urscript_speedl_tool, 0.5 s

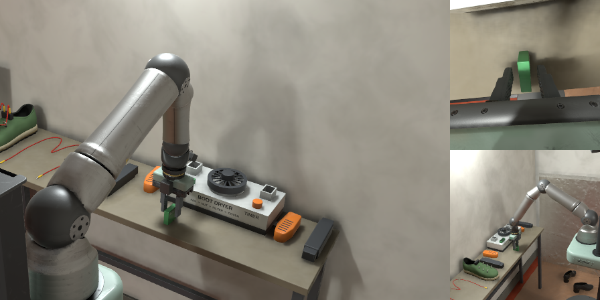R -66 936 1386, -1 100 0, 89 1 -46, 36. Base. Camera 975, 5 46 89, 100 -10 0

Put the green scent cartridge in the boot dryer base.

speedl(in_tool([0.000, 0.001, 0.002, 0.00, 0.00, 0.00]), a=5)
rq_move(254)
set_base([0.000, 0.000, 0.000])
